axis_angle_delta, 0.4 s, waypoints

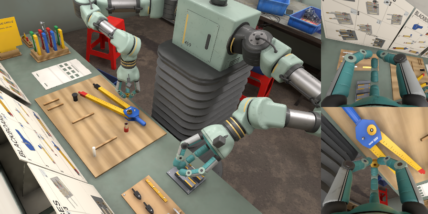R 344 -128 884, 0 0 -100, 43 -90 0, 16, tips 0 -15 146, 14 8 145, -15 8 146. L 517 341 1039, 78 -25 -57, 32 -63 71, 13, tips 0 14 147, 12 -7 147, -12 -7 147. Base. Camera 855 556 1586, -54 -51 -67, -74 66 10

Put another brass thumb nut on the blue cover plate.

right position: 0.3 3.8 0.0; rotation: 0.00 0.01 1.00 44.9; gripper: 0.1; thumb: 0.0 0.9 -0.4; index: -1.2 -0.6 -0.6; middle: 1.3 -0.9 -0.7
left position: 0.0 -0.1 0.0; rotation: -0.01 0.32 -0.95 0.4; gripper: 1.3; thumb: 0.0 0.1 0.0; index: 0.0 0.0 0.0; middle: 0.0 0.0 0.0
base: -0.1 0.0 0.0
